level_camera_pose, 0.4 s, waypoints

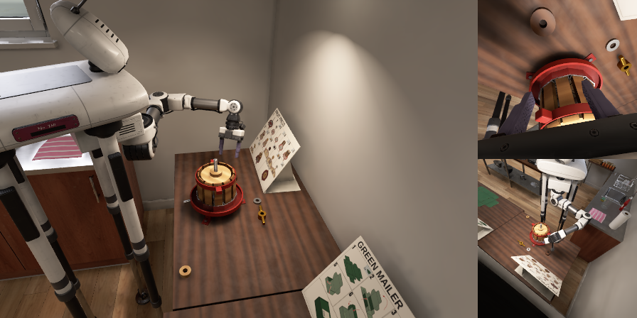R -35 763 1153, -13 91 -39, 92 -4 -38, 73. Base. Camera 1730, 1 57 82, 100 -2 0
R491691538487591461592496462073 B500500500

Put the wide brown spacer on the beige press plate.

R495724549476591466582500442073
